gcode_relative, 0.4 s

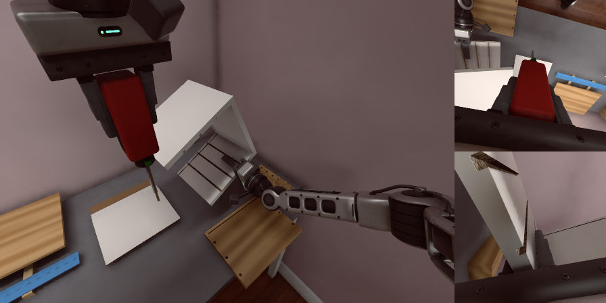R 626 -99 920, 86 51 -1, -17 31 93, 16. L 370 71 1231, 14 8 -99, -50 86 0, 42. Base. Head -10 38. Camera 127 -15 1353, 78 -14 -61, -17 -99 0

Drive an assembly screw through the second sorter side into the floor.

T1 G91 G1 X-18.4 Y29.9 Z-4.0 A13.8 B8.0 C1.3 S0.0
T2 G91 G1 X0.0 Y0.0 Z0.0 A0.0 B0.0 C0.0 S31.7
